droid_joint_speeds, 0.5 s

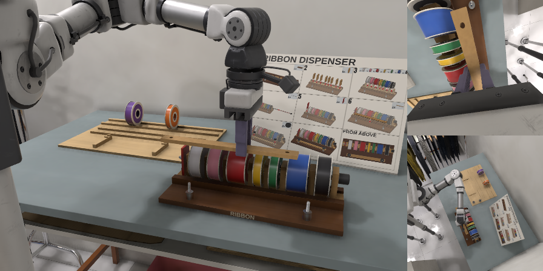R joints -19 106 90 125 77 81 -22, 526 -271 137, 1 1 -100, -99 -13 -1, 23. Torso joints 609. Base. Camera -62 -500 383, 83 45 -33, 47 -88 -2

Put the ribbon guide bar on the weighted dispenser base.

[0.31, -0.14, 0.29, -0.11, 0.25, -0.15, -0.19, 0.86, 0.000, 0.000, 0.000, 0.000]
